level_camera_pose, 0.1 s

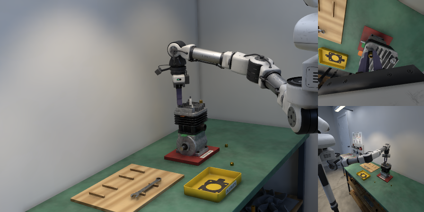R 63 427 1743, 0 100 0, -1 0 100, 12. Base. Camera 680, -1 25 97, 100 6 0
R516607686500600500499500600012 B500500500

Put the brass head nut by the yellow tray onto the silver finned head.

R516607686499600500548500587000
